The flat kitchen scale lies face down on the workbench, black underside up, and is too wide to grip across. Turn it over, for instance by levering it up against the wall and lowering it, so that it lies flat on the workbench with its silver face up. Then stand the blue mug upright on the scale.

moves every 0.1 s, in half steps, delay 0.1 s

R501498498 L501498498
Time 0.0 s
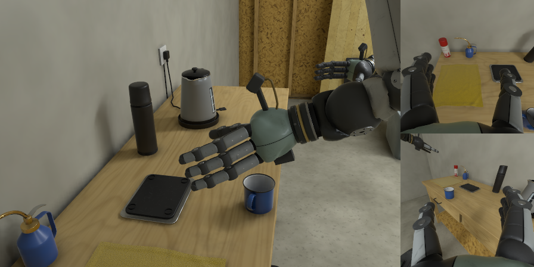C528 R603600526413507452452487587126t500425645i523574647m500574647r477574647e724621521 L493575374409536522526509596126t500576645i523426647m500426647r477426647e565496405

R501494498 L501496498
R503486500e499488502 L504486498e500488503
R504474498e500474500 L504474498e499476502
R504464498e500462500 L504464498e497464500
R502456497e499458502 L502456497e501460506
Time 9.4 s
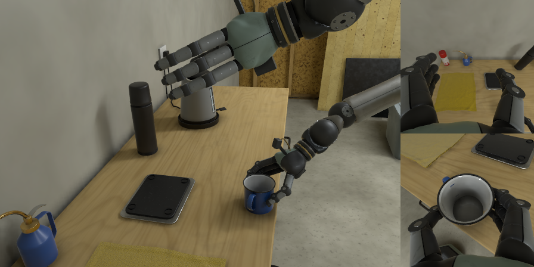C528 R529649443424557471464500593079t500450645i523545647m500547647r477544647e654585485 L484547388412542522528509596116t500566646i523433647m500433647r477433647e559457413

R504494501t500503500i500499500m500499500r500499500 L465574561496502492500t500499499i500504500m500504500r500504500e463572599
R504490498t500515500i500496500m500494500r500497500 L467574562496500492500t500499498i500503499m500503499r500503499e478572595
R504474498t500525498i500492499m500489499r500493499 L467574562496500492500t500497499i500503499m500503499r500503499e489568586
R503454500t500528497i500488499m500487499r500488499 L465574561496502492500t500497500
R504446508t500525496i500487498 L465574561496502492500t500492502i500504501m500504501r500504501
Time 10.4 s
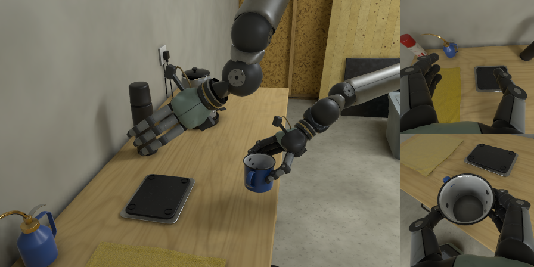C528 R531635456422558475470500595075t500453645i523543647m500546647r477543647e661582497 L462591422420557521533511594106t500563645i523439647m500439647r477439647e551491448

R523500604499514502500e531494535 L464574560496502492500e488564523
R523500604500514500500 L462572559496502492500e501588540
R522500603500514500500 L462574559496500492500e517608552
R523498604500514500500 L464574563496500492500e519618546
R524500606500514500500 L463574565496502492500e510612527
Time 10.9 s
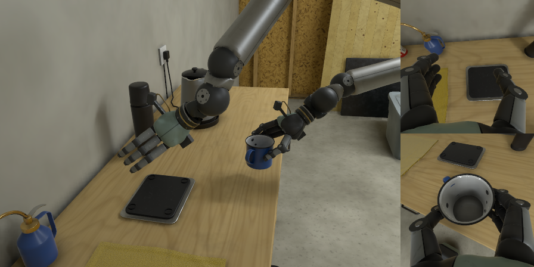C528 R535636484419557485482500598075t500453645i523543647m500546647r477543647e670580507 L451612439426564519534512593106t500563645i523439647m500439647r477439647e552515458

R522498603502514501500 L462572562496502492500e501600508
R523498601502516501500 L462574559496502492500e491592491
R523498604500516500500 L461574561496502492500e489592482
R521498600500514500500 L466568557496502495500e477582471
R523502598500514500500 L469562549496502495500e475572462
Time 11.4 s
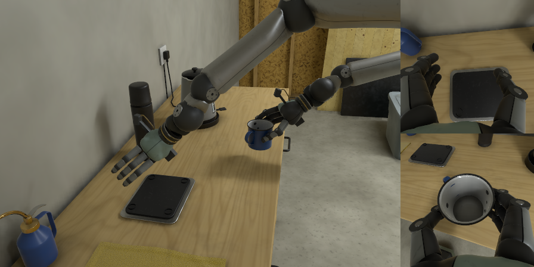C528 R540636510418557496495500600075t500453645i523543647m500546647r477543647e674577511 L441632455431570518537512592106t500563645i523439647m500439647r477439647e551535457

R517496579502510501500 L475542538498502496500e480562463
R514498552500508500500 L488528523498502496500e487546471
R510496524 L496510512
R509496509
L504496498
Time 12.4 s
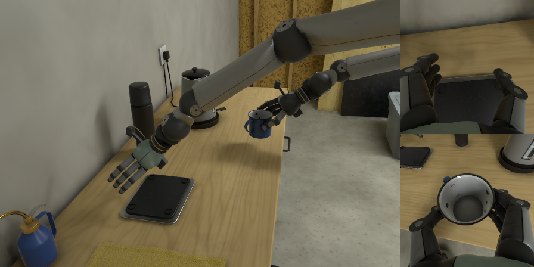C528 R543637529418558503503500600075t500453645i523543647m500546647r477543647e675575514 L435644464434573518539512591106t500563645i523439647m500439647r477439647e547549450

hold
hold
hold
hold
hold
Le508524499
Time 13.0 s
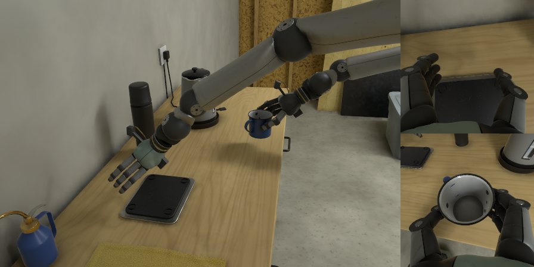C528 R543637529418558503503500600075t500453645i523543647m500546647r477543647e675575514 L435643464434573518539512591106t500563645i523439647m500439647r477439647e547548451

L503494500e519542501
Le521550498
Le519550494
Le517550490
Le515550486
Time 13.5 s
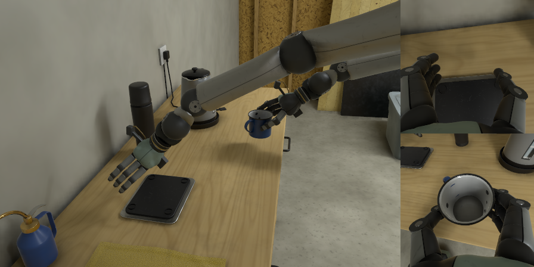C528 R543637529418558503503500600075t500453645i523543647m500546647r477543647e675575514 L435643464434573518538513591106t500563645i523439647m500439647r477439647e552557451

Le513548482
Le513546479
L504496501e510544475
Le508544471
Le505542469
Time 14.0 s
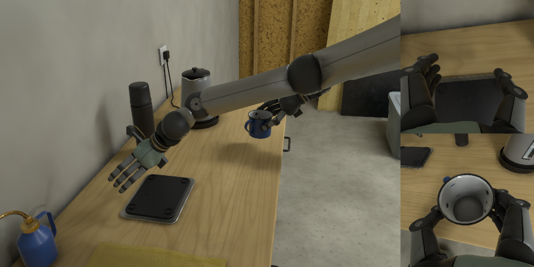C528 R543637529418558503503500600075t500453645i523543647m500546647r477543647e675575514 L435643464434573517538513592106t500563645i523439647m500439647r477439647e558573446

Le504540468
Le502538464
Le499536460
L504496498e496532458
Le495530456
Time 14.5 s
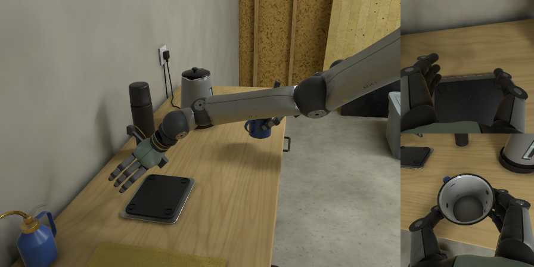C528 R543637529418558503503500600075t500453645i523543647m500546647r477543647e675575514 L435643464434573517538513592106t500563645i523439647m500439647r477439647e560584437

L503496500e492526457
L503496500e489524455
Le487520453
Le485514452
L504496498e483510455
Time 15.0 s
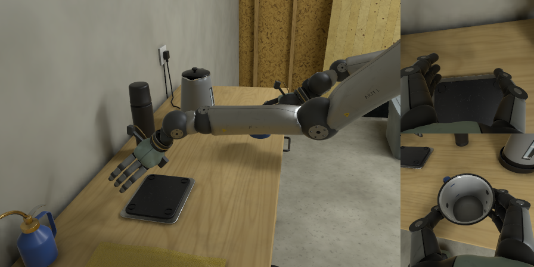C528 R543637529418558503503500600075t500453645i523543647m500546647r477543647e675575514 L435643464434573517538513592106t500563645i523439647m500439647r477439647e559591424

Le487502473
hold
L504496501501502498500
hold
L504496498500500500500
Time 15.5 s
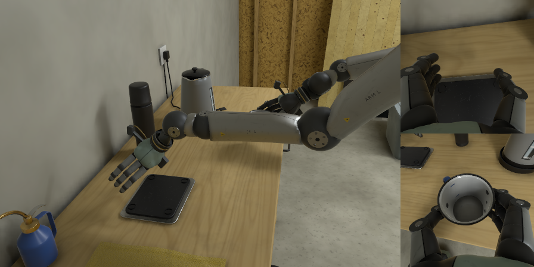C528 R543637529418558503503500600075t500453645i523543647m500546647r477543647e675575514 L435643464434573518539512591106t500563645i523439647m500439647r477439647e558591421

L501500498
L499506502
L495514504
L489524505
L489532505
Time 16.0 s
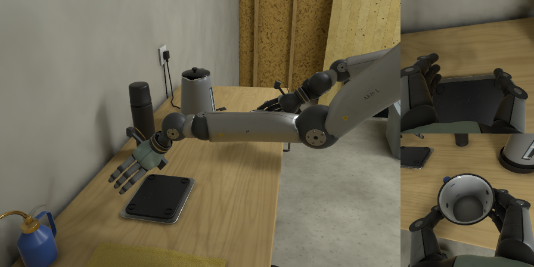C528 R543637529418558503503500600075t500453645i523543647m500546647r477543647e675575514 L434646464434573518538512592106t500563645i523439647m500439647r477439647e555589422

L495534504
L502532501
L505520496
L512512497
L525504493
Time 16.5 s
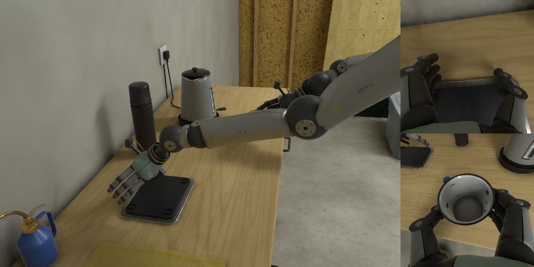C528 R543637529418558503503500600075t500453645i523543647m500546647r477543647e675575514 L432655465434573518538513592106t500563645i523439647m500439647r477439647e552586422

L539498491
L555496486
L571498480
L585502475r500501500
L590502474
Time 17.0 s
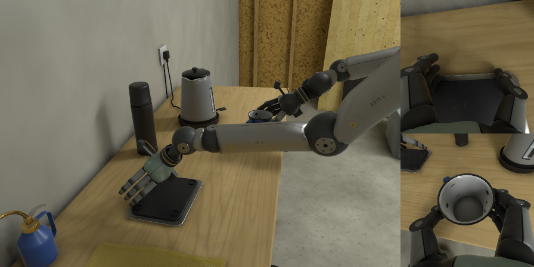C528 R543637529418558503503500600075t500453645i523543647m500546647r477543647e675575514 L443655463434573518538512592106t500563645i523439647m500439647r477438646e564597419

L592502476e580546464
L592502476
L592502476
L593502474
L592502476
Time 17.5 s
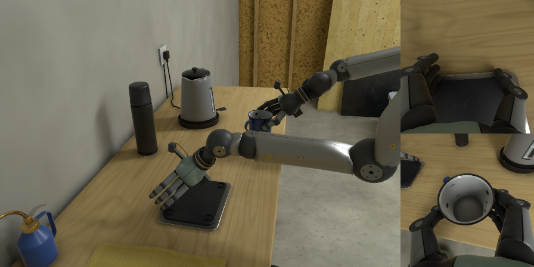C528 R543637529418558503503500600075t500453645i523543647m500546647r477543647e675575514 L468655456434573518538512592106t500563645i523439647m500439647r477439646e592610408

L590502474
L592502476t500500499
L592502476
L592502476
L590502474t500501500e573498461
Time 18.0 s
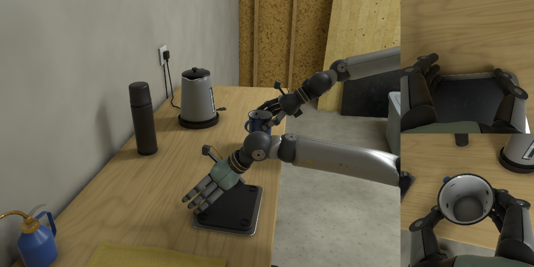C528 R543637529418558503503500600075t500453645i523543647m500546647r477543647e675575514 L489655450434573518538512592106t500562645i523439647m500439647r477439646e609613402

L588502475e562496446
L581502477e545496434
L570502482r500501501e528494434
L555502486e519494447
L537502490e512496469
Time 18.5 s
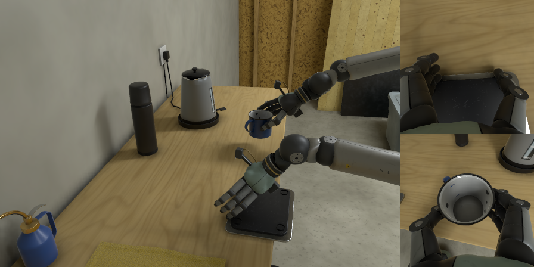C528 R543636529418558503503500600075t500453645i523543647m500546647r477543647e675575514 L512655444434573518538512592106t500563645i523439647m500439647r477439647e625611385

L522502494
Lr500501500
hold
hold
L503494500
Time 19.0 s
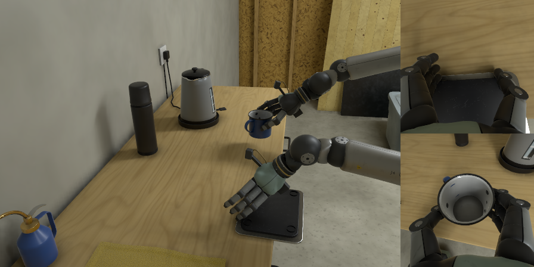C528 R543637529418558503503500600075t500453645i523543647m500546647r477543647e675575514 L515655443434573518538512592106t500563645i523439647m500439647r477439647e627611383

L503486500499502502500t500499500i500502500m500502500
L506472499495504506500t500495500i500505500m500505500r500504500
L512462497491508513500t500491500i500509500m500509500r500507500
L526460492481516526500t500489500i500511500m500511500r500510499
L541462485473522540500t500491500i500512500m500512500r500511500
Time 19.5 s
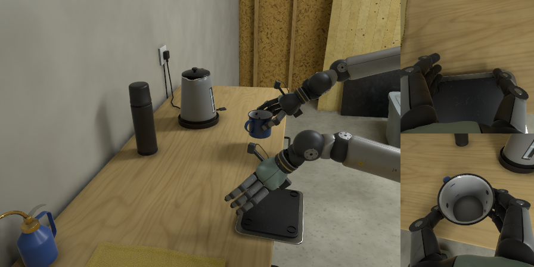C528 R543637529418558503503500600075t500453645i523543647m500546647r477543647e675575514 L516649443430569517541520589095t500558645i523445647m500445647r477444647e628610379

L553466482465528551500t500493500i500512500m500512500r500511500
L561470478460532558500t500494500i500512500m500512500r500511500
L565476475458534561500t500494500i500512500m500512500r500512500
L568482475456534560500t500493500i500512500m500512500r500512500
L573492474456528554500t500491500i500512500m500512500r500512500
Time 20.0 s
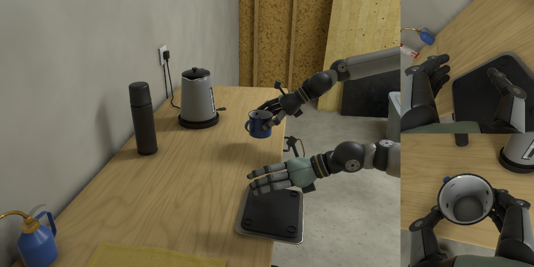C528 R543637529418558503503500600075t500453645i523543647m500546647r477543647e675575514 L531640437409536521541569560069t500548645i523462647m500462647r477460647e639601359

L582504473456522550500t500491500i500505500m500505500r500511500e514470453
L590518472456516547500t500490500i500505500m500505500r500505500e517476473
L593528471458510541500t500489500i500504500m500504500r500505500e523484492
L584542472461506533500t500488500
L567554479467504525500t500492499i500505499m500505499r500506499
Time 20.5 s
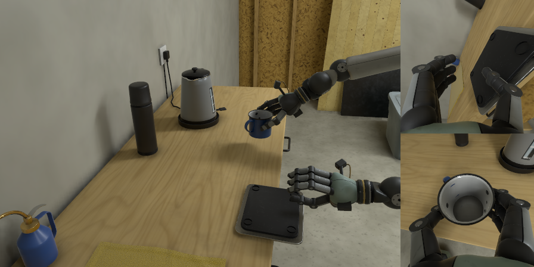C528 R543637529418558503503500600075t500453645i523543647m500546647r477543647e675575514 L551642431404509527515596523049t500538645i523471647m500471647r477471647e643595352

L546562484474502518500t500499500i500501500m500501500r500501500e495520531
L530560490482500511500t500499500e476528532
R501498498 L514546495491500506500t500497500i500501500m500501500r500501500e476524527
L508530496495500504500t500489498i500504499m500504499r500504499e485516521
L505514496t500498500i500499500m500499500r500499500e492508511
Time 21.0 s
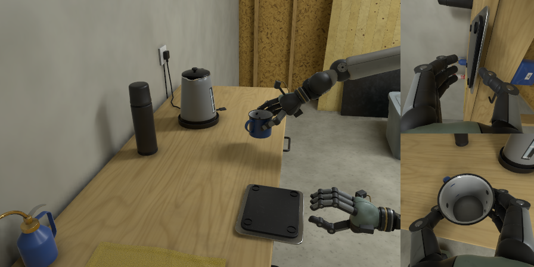C528 R543637529418558503503500600075t500453645i523543647m500546647r477543647e675575514 L563657428404500529501600501039t500531645i523474646m500474646r477474647e642599358

hold
hold
hold
hold
hold
L500500500
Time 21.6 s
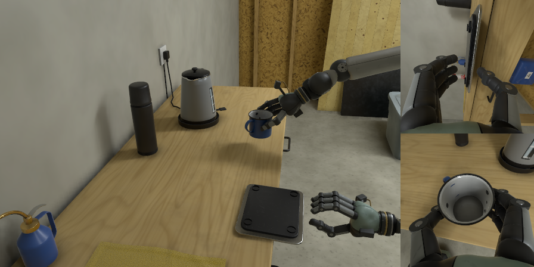C528 R543637529418558503503500600075t500453645i523543647m500546647r477543647e675575514 L563658428404500529500600500037t500528645i523473646m500473646r477473646e641600360

L498500499
hold
L501500498
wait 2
L488500503
L470500510
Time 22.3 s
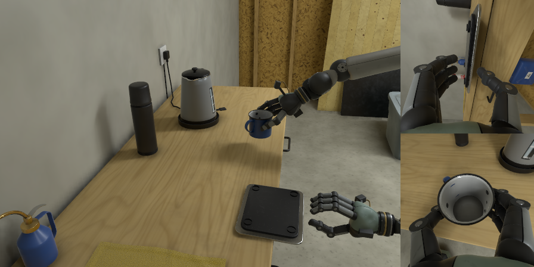C528 R543637529418558503503500600075t500453645i523543647m500546647r477543647e675575514 L563659428404500529500600500038t500528645i523473646m500473646r477473646e640601360

L452500515500498500500
L441502519t500499500i500501500m500501500r500501500
L448502517t500496500i500504500m500504500r500505500
L459500512
L467498508t500496500i500504500m500504500r500505500
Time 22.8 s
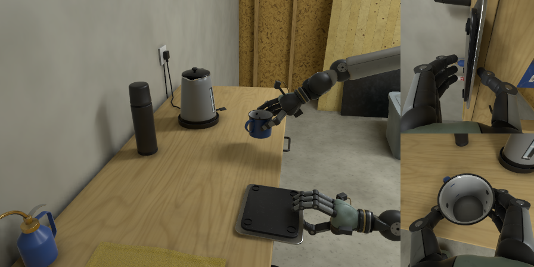C528 R543637529418558503503500600075t500453645i523543647m500546647r477543647e675575514 L550660432404500528500600500034t500527645i523475646m500475646r477475646e633604363

L472498507t500496500i500504500m500504500r500505500
L481498506t500496500i500504500m500504500r500505500
L485498504t500496500i500504500m500504500r500505500
Lt500496500i500504500m500504500r500505500
Lt500496500i500504500m500504500r500505500
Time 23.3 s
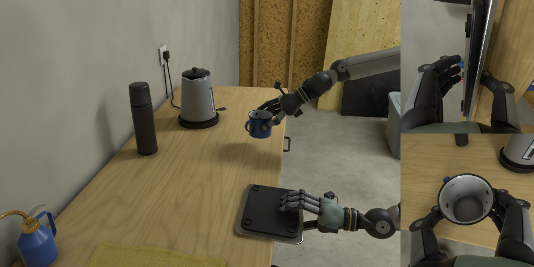C528 R543637529418558503503500600075t500453645i523543647m500546647r477543647e675575514 L543660434404500528500600500023t500522645i523480646m500480646r477482646e630606364

Lt500496500i500504500m500504500r500505500
Lt500496500i500504500m500504500r500505500
Lt500501500i500504500m500504500r500505500
Lt500501500i500504500m500504500r500505500
Li500504500m500504500r500505500
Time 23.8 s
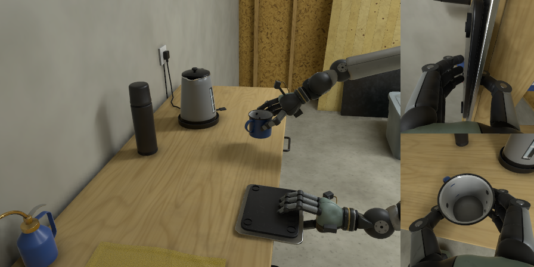C528 R543637529418558503503500600075t500453645i523543647m500546647r477543647e675575514 L543660434404500528500600500015t500518645i523485646m500485646r477488647e630606364

Li500504500m500504500r500500499
Li500504500m500504500r500499499
Li500505500m500505500
Li500499500m500499500
Lt500491497i500504498m500504498r500505499
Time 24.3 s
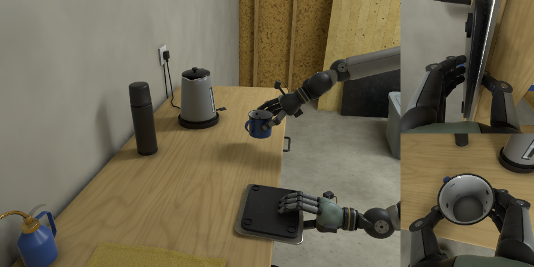C528 R543637529418558503503500600075t500453645i523543647m500546647r477543647e675575514 L543659434404500528500600500012t500520645i523490647m500490647r477489646e630605364

Lt500483493i500508496m500508496r500509497
L500496500t500477489i500512494m500512494r500512495
L503488500501500506500t500479490i500512495m500512495r500512495
L506474499503500512500
L505452504505500514500t500480491
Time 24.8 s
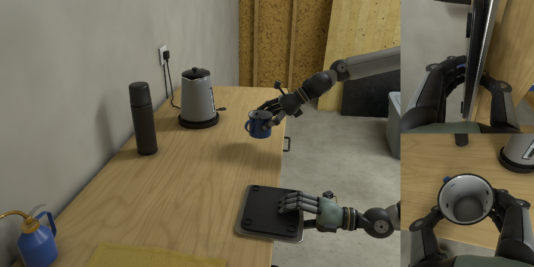C528 R543637529418558503503500600075t500453645i523543647m500546647r477543647e675575514 L543658434404498528498600500008t500517644i523491646m500491646r477491646e630606364

L503432512503500512500m500512495r500512495
L499418529497502510500i500513494
L494416542491502509500
L487418555484504508500
L482422559481504509500e460510501
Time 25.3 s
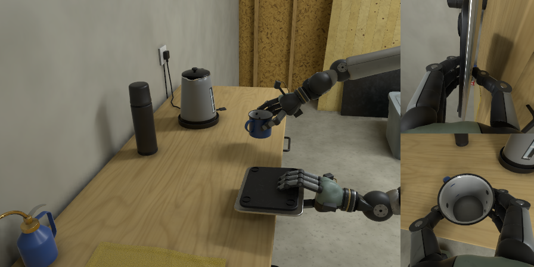C528 R543637529418558503503500600075t500453645i523543647m500546647r477543647e675575514 L543642440405490529490599499008t500516643i523490646m500490647r477490646e629605360

L485438548485504507500e464510506
L491456533489502505500
L498474516495502504500
L502488504
Lt500482492m500513494r500513494
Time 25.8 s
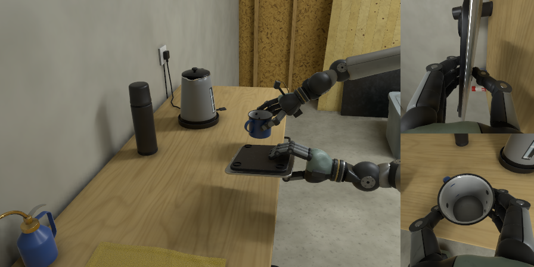C528 R543637529418558503503500600075t500453645i523543647m500546647r477543647e675575514 L539628451406491532486598487008t500516643i523490646m500490647r477490647e622606360

hold
L503496500496500505500
L503496500477498511500
L503498500451494519500
L501498498428492527500
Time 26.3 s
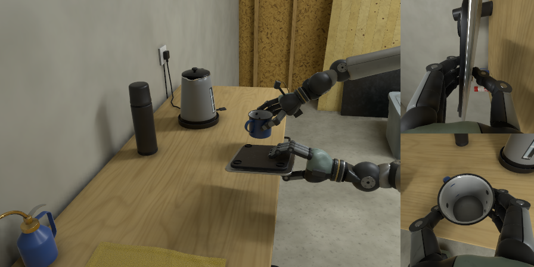C528 R543637529418558503503500600075t500453645i523543647m500546647r477543647e675575514 L539628451406490532481595475008t500516643i523490646m500490647r477490646e620606360

L501496498412490532500
L503496500405490535500
L503496500404490537500e490504503
L504496498404490537500
L504496498402488535500t500482493r500514493e495502504
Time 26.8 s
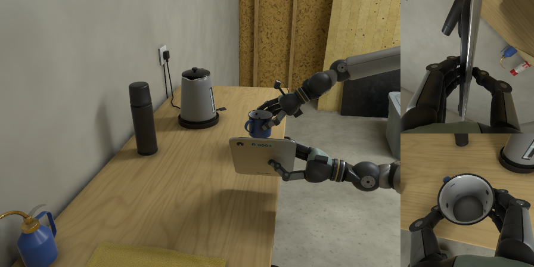C528 R543637529418558503503500600075t500453645i523543647m500546647r477543647e675575514 L539628451406490532467545417008t500516643i523491646m500490647r477490646e616607360

L501496498402488535500e504500505
L503496500404490537500
L503496500403490538500e505502504
L503496500401490537500i500511496m500512495
L504498498402488535500e496502502
